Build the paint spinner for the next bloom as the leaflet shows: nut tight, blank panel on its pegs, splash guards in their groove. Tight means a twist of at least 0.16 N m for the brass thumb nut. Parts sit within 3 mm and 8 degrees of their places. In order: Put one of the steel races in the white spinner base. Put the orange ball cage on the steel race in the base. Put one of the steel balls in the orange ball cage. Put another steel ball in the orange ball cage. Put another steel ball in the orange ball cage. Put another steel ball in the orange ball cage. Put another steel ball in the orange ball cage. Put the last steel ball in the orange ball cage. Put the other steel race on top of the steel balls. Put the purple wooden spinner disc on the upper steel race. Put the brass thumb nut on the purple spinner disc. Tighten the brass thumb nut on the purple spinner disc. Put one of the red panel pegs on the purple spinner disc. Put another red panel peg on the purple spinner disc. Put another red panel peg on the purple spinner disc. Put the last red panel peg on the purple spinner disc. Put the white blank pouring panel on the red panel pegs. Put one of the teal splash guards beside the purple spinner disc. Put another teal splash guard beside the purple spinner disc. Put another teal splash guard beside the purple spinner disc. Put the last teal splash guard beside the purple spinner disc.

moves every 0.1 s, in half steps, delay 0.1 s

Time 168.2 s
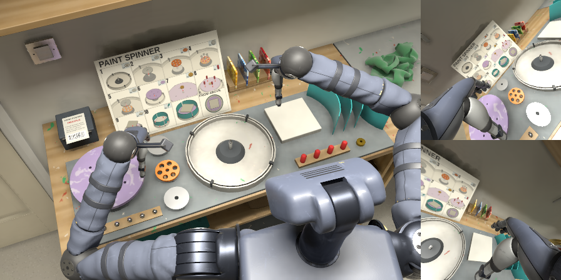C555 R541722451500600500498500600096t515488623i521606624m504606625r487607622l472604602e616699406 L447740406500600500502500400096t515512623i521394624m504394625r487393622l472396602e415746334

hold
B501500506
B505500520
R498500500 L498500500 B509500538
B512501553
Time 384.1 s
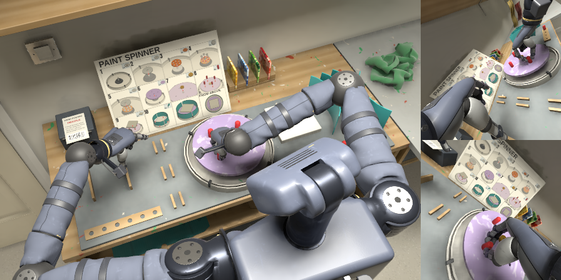C555 R500773429499600500467500594012t515533624i524559626m507560624r490543556l478542550e583704432 L437755419513597521448525418072t515513623i516395624m506457574r490460567l479461560e403719312

Rt500498500i500503500m500503500
R502498500t500497500i500504500m500504500
Rt500493500i500510500m500508500r500498504l501498502
Ri500508500m500506501r500499504l500498505
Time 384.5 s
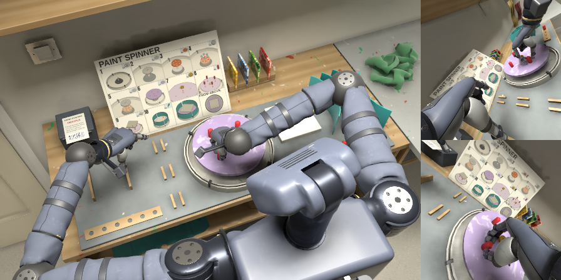C555 R500773429499600500467500594021t515529624i524564626m507565625r490543556l478541551e583704432 L437755419513597521448525418072t515513623i516395624m506457574r490460567l479461560e403719312

Rr500498507l500499504
R500498500l500499506 Lt500497501i500502501
R500488500r500500503 Lt500495501i500504501
R500476500r500500502l501499504 Li499505501
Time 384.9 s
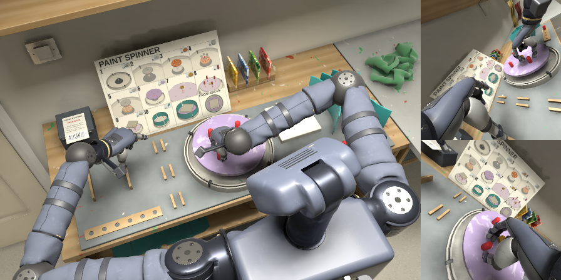C555 R500772429499600500467500594030t515525624i524569626m507569625r490541563l478539557e583703432 L437755419513597521448525418068t516510624i516397625m506457574r490460567l479461560e403719312

R504466499r500500502 Lt499495501i499505501
R512464501 Lt499494500
R538474505r500500502 Lt499494500i500499499
R570488510r500499501e571488502 Lt500495500
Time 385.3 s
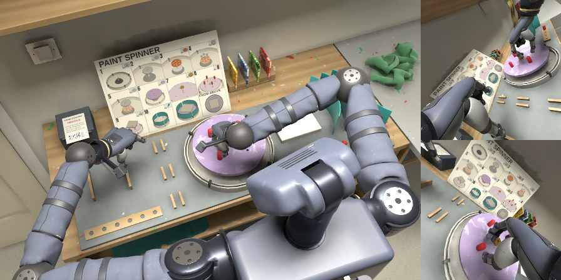C555 R503765429499600500467500594030t515525624i524569626m507569625r490541565l479539559e588700432 L437755419513597521448525418056t515503624i515406627m506457574r490460567l479461560e403719312

R593498515e593488497 Lt500495500i500496498
R605502516e609494490 Lt500494500i500496498
R609504517e615504482 Li500491498
R609504517e619506472 Lt500495500
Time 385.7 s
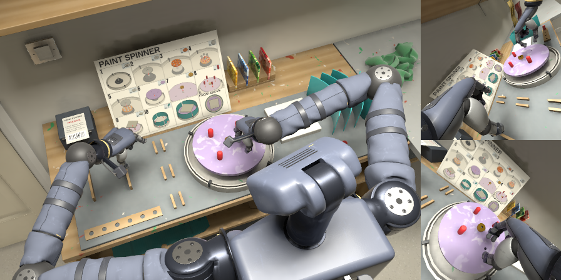C555 R522765432499600500467500594030t515525624i524569626m507569625r490540566l479539559e604698431 L437755419513597521448525418051t515497624i515407627m506457574r490460567l479461560e403718312

R611504516e624506459 Lt500495500
R611504516500500498500e623506448 Lt500495500
R609504517e617512439 Lt500495500
R609504517e616516426 Lt500496500
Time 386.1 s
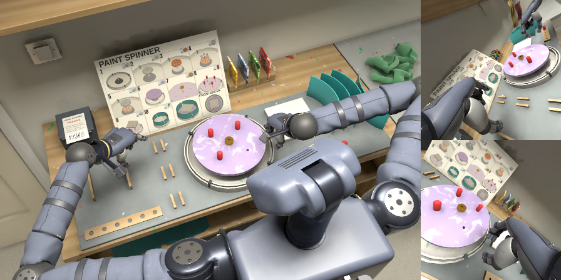C555 R546766436499600500467499594030t515525624i524569626m507569625r490540566l479539559e630700423 L437755419513597521448525418049t515492624i515399625m506457574r490460567l479461560e403719312

R611504518e613520413 Lt500496500
R609502517e605524403 Lt500496500
R609504515e592528396
R609504515 Lt500497500
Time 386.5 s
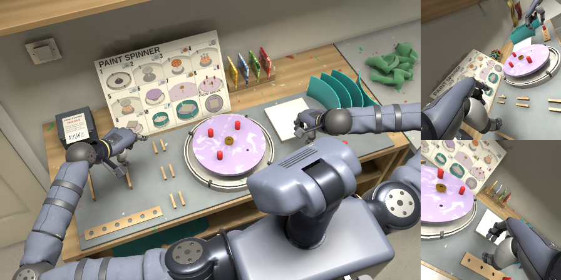C555 R569767440499600500467499594030t515525624i524569626m507569625r490540566l479539559e654704405 L437755419513597521448525418044t515487624i515399625m506457574r490460567l479461560e403718312

R611504518
R609506517 Lt500498500
R603514516 Lt500498500
R591526515
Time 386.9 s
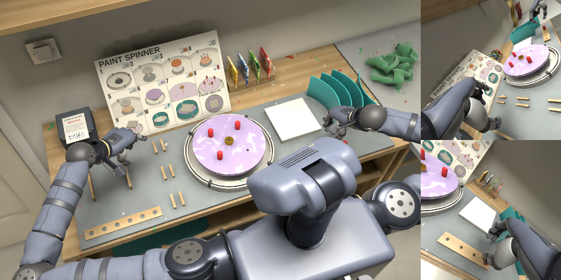C555 R595769444499600500467500594030t515525624i524569626m507569625r490540566l479539559e671713376 L437755419513597521448525418042t515485624i515399625m506457574r490460567l479461560e403718312

R565538511 Lt500498500
R536548506 Lt500503500
R514542503 Lt500496500i500507502r500500499l500500499
R502530500 Lt500502500i500501500l500499500
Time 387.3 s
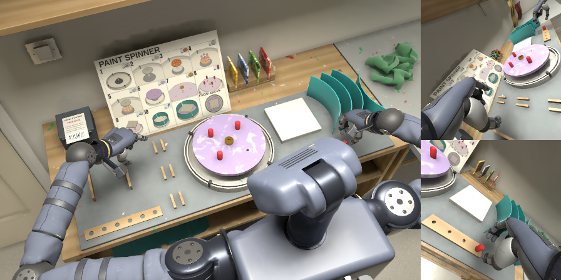C555 R604777445500600500467500594030t515525624i524569626m507569625r490540566l479539559e673714370 L437755419513597521448525418042t515485624i515399625m506457574r490460567l479461560e403718312

R500516500 Lt500498500i500503500
R500508500 Lt500499500i500499499l500500501
Lt500499500i500498499
Lt500499500
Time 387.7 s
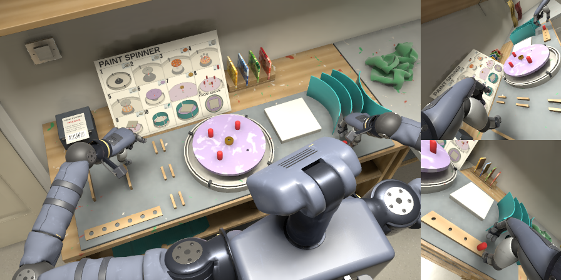C555 R604780445500600500467500594030t515525624i524569626m507569625r490540566l479539559e673714371 L437755419513597521448525418036t515483624i515407627m506457574r490460566l478461560e403718312

Lt500499500i500496498l501500500
Li500491498
Lt500498500
hold
Ri500499500m500499500 Lt500498500i500497499
R500506502t500504500i500494500m500495500 Lt500498500
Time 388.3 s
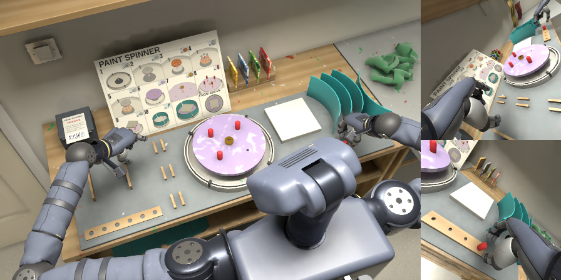C555 R604780445500600500467500594030t515525624i524569626m507569625r490540566l479539559e673714371 L437755419513597521448525418038t515481624i515400625m506457574r490460566l479461560e403718312

R497516503
R497526503t500504500i500494500m500494500
R498528501t500504500i500494500m500494500
R500524500t500504500i500494500m500494500
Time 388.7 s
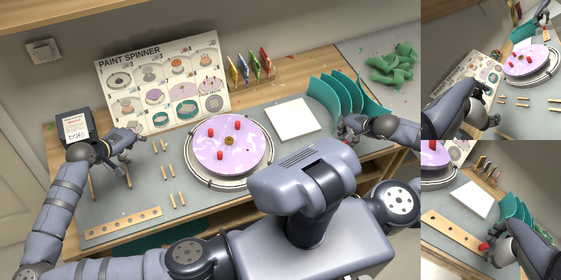C555 R604784446500600500467500594020t515528624i524563626m507563626r490540566l479539559e672714373 L437755419513597521448525418035t515479624i515401626m506457574r490460566l479461560e403718312

R500516500i500494500m500494500 Lt500503500i500498500
R500508500t500504500i500494499m500494499 Lt501489498i500512503m500500498r500500499l500500498
R500504498t500502499i499497499m500498499 Lt500499500i500501500m500499500r500500501l500500499
Rt501508498i499496498m499497498r500501498l500501499 Li500501499m500500501r500500501l500501500
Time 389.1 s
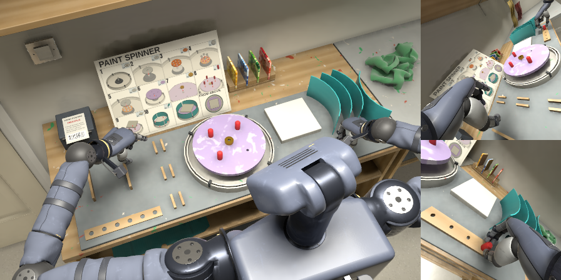C555 R604786446500600500467500594012t515531624i524558626m507558626r490540566l479539559e672714374 L437755419513597521448525418035t515479624i515402626m506457574r490460566l479461560e403718312

Rt501514495i498495497m499495497r500500497l501500497 Lt500502501i500495498r500500501l500500501
Rt502514496i499494498 Li500496498
Rt502514496i499493498m500494498r500500497l501500497 Lt500499500i500496498
Rr500500497l501500497 Lt500497500i500496498
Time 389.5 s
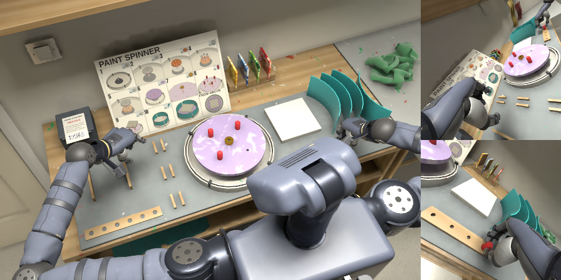C555 R604787446500600500467500594010t515533624i524558625m506558625r490540563l479539557e672714374 L437755419513597521448525418030t515477625i515407627m506457575r490460567l478461560e403718312

Rt501512496i498492497m500493497 Li500496498
Rr500500497l500500498 Li500491498
R500502500 Lt500497500
hold
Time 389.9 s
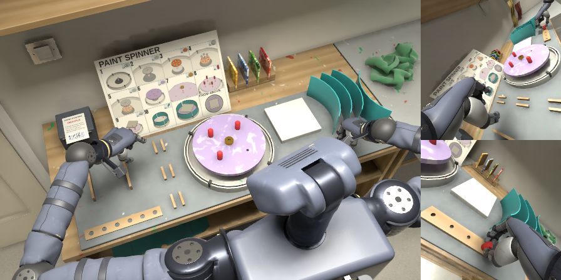C555 R604787446500600500467500594010t515533624i524558625m506558625r490540560l480539554e672714374 L437755419513597521448525418028t515474625i515406627m506457575r490460567l478461560e403718312

Rr500501498l500501498 Lt500497500
Lt500497500
hold
R500494500r499501499l500501499 Lt500498500
R500482500 Lt500498500
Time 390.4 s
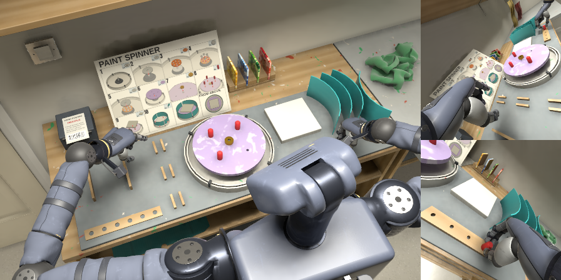C555 R604787446500600500467500594010t515533624i524557625m506558625r490541557l479540552e672714374 L437755419513597521448525418027t515470625i515399625m506457575r490460567l478461560e403718312

R500464500
R500448500r500501499l500501499 Lt500498500
R496432499e501506486
R486420499e501504496 Lt500493497i500511502m500500499r500500499l501500499
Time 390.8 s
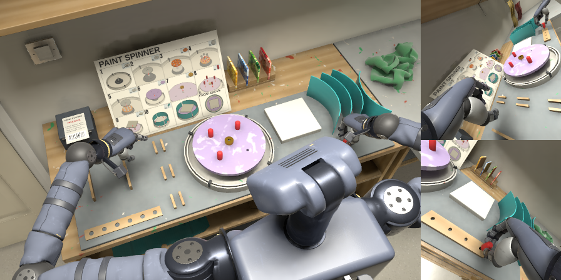C555 R604780446500600500467500594010t515532624i524557625m506558625r490542557l478541551e672714372 L437755419513597521448525418026t515468625i515399625m506457575r490460567l478461560e403718312

R462428495e495494521 Lt500502500i500501500m500499500l501500500
R432448490 Lt499500500i500502499
R410470491 Lt500503501i500495498
R397486491 Li500496498
